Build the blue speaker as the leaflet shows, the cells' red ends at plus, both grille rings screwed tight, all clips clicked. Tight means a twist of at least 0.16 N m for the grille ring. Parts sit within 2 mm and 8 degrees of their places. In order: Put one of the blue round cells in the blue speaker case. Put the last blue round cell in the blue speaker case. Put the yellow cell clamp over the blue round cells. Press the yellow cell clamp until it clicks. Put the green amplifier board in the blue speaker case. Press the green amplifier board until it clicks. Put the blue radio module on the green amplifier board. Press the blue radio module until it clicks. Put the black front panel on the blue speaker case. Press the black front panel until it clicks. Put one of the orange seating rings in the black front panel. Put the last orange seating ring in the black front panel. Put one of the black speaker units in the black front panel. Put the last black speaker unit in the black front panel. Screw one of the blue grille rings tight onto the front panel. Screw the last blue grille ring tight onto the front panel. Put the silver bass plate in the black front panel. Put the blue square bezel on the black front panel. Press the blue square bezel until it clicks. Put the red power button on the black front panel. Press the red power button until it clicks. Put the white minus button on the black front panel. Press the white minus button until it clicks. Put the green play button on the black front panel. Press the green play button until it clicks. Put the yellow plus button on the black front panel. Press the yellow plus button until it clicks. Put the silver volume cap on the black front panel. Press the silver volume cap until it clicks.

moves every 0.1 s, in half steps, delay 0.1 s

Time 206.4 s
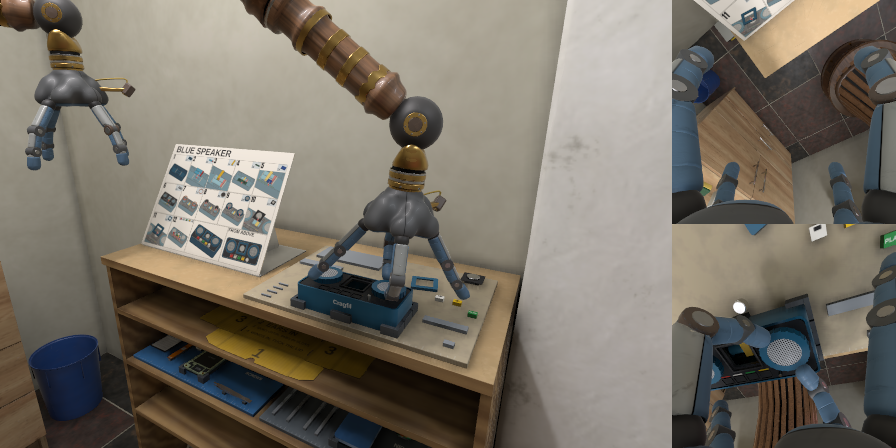C517 R525580405489599502482500402050t500466666i632500669m500535667r368500669e452444411 L359531468500600500595500470196t500610679i610500679m500390679r390500679e264453425

R501510496499592502500e481532508
R499510494498596499500t500501500i506500495e467536509
R498510496494592495500
R498510496489584494500
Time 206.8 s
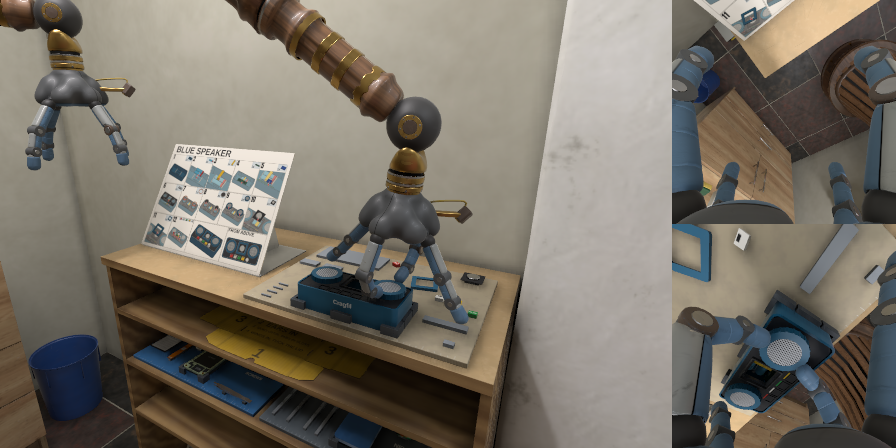C517 R525580405495600507422500437050t500466665i635500667m500536667r363500666e447447411 L359531468500600500595500470196t500610679i610500679m500390679r390500679e264453425

R500510497487578494500
R500510497490580497500
R500510497493584499500
R500510497496588502500
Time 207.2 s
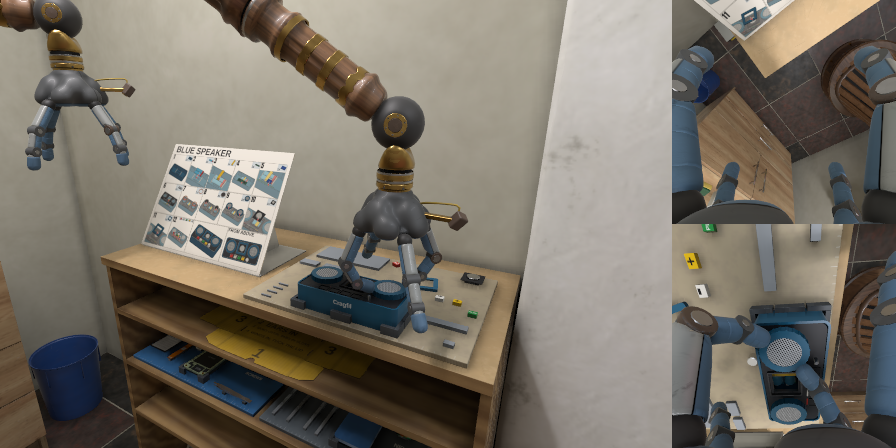C517 R525580405500600501401500487050t500466665i635500667m500535667r363500665e442448411 L359531468500600500595500470196t500610679i610500679m500390679r390500679e264453425

R500510497499592502500
R498510496499592502500
R498510496499592502500
R500510497502592501500
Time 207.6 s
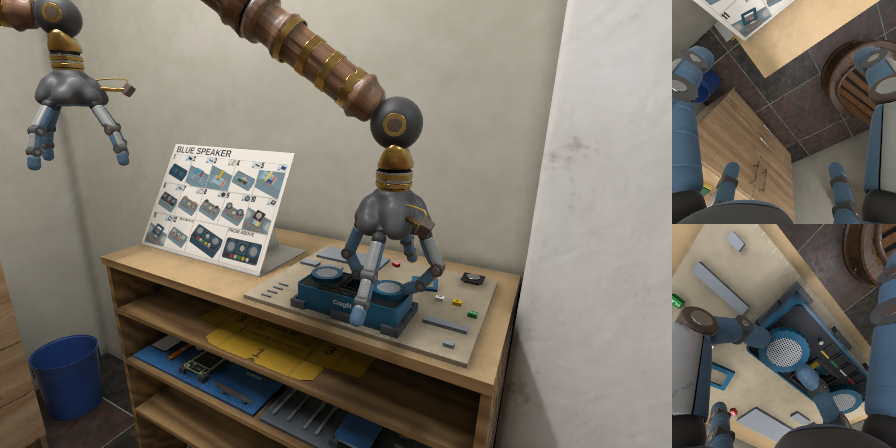C517 R525580405500600500416500554050t500465665i635500667m500535667r363500665e441449411 L359531468500600500595500470196t500610679i610500679m500390679r390500679e265453425

R500510497500590503500
R500512497499590504500
R500512497498590509500
R501514496500588516500
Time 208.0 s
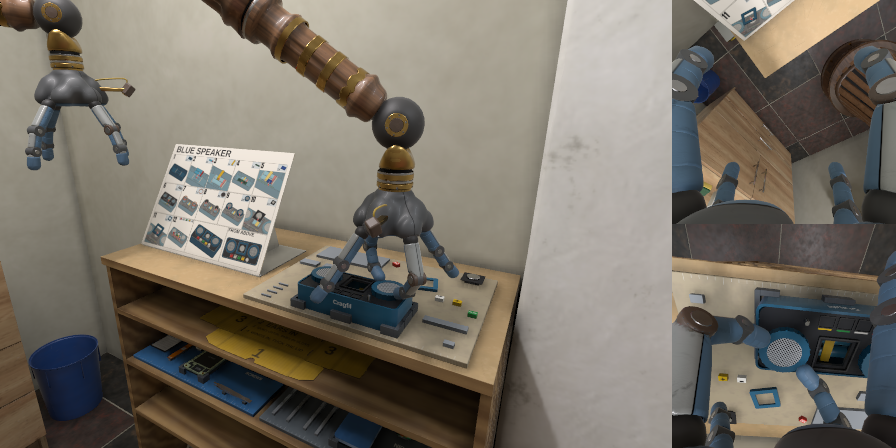C517 R525580405498600499479500598050t500466665i635500667m500535667r363500665e443449412 L359531468500600500595500470196t500610679i610500679m500390679r390500679e265453425

R501514496502590517500
R501514496501596514500
R500514497504602508500
R497512497502602501500
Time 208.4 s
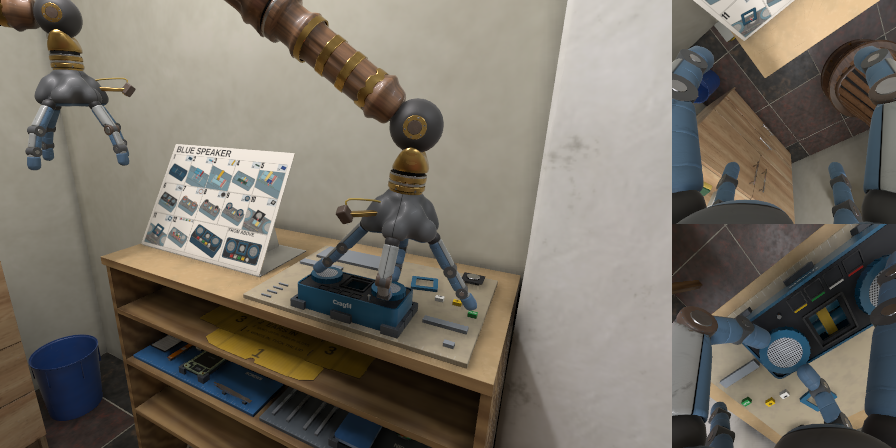C517 R526581405490599505551500586050t500466665i635500667m502536667r363500665e450448411 L359531468500600500595500470196t500610679i610500679m500390679r390500679e264453425

R496512499498598499500
R496512499498590499500e490496500
R497510500498576499500e493496499
R500510500498560499500i505500496m495494498r497500497
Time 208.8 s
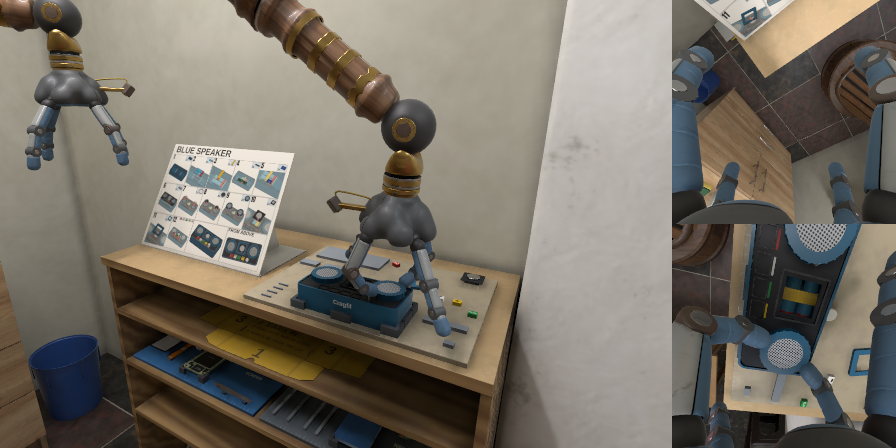C517 R525581405496600508593501536053t500465666i635500667m505537667r363500665e448445411 L359531468500600500595500470196t500610679i610500679m500390679r390500679e264453425

R502504494500540500500
R502494494501518498500
R501492496t500505497i503500498m495492497r497500497
hold
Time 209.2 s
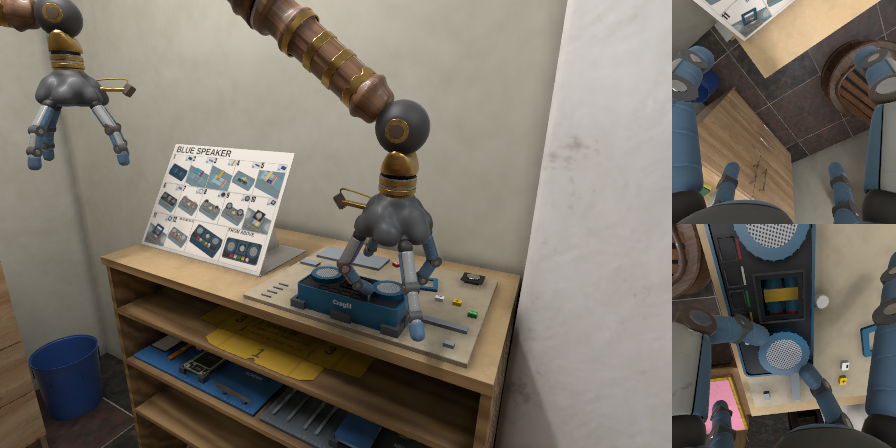C517 R525581405499600509598500519054t500463667i637500665m502537668r366500667e447444411 L359531468500600500595500470196t500610679i610500679m500390679r390500679e264453425

Rt500507495i500500499m497490495r497500497
Rt500504498m498495497
Ri499500501r494500495
Rt500501500i501500500m500498499r496500497
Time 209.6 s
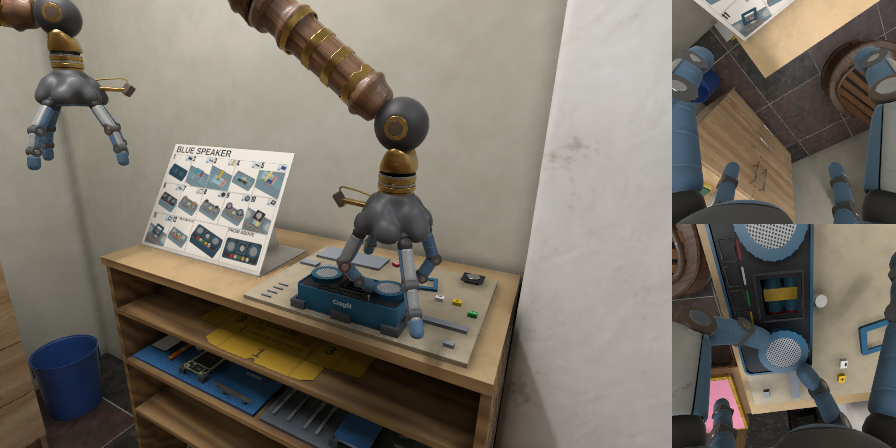C517 R525580405499600509598500519050t500466665i637500665m501536667r368500669e447444411 L359531468500600500595500470196t500610679i610500679m500390679r390500679e264453425

R501502496t500499500m500500501r499500499
R501500496m500501502
R501498496
R501496496
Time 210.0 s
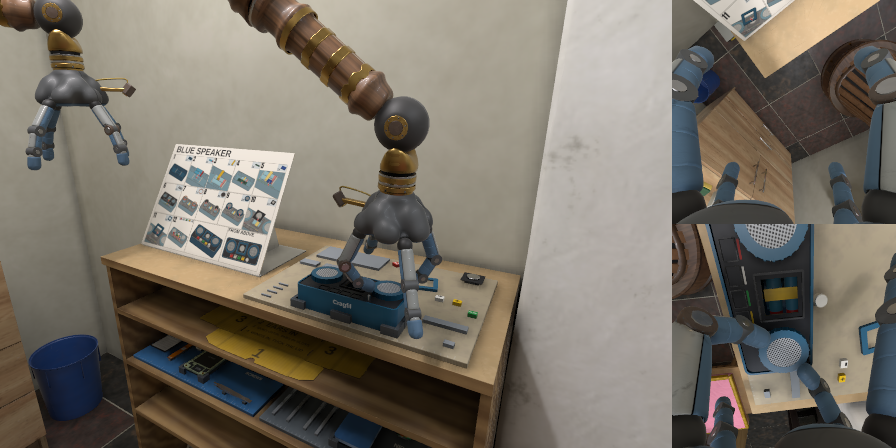C517 R525580405499600509598500519051t500466665i638500665m501536668r371500671e447444411 L359531468500600500595500470196t500610679i610500679m500390679r390500679e264453425

R501492498e493514502
R501492498e487514503
Rt500498502i503500497r492500494e496510502
R500498497t500498503i505500495m499501500r487500490
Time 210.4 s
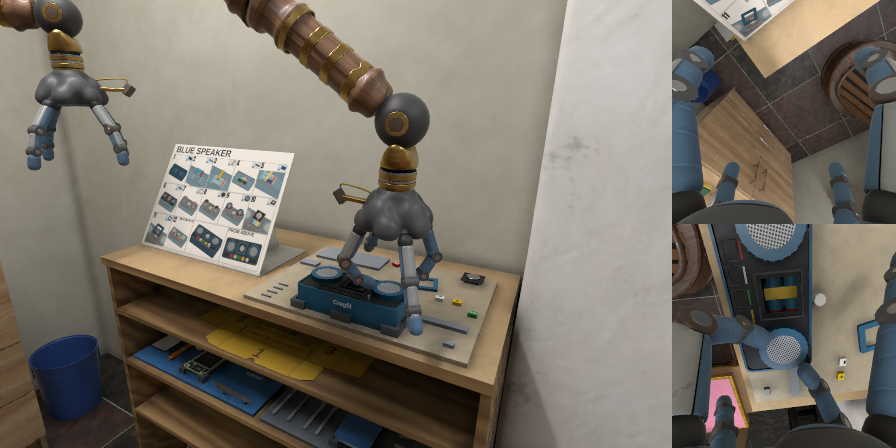C517 R525579405499600509598500519052t500465666i638500665m501537669r372500672e445444411 L359531468500600500595500470196t500610679i610500679m500390679r390500679e264453425

Ri505500496r488500492
Rt500499501
R503492500500494500500t500504496i508500493m500495494r488500490
R507476504500484500500t500512495m500489494
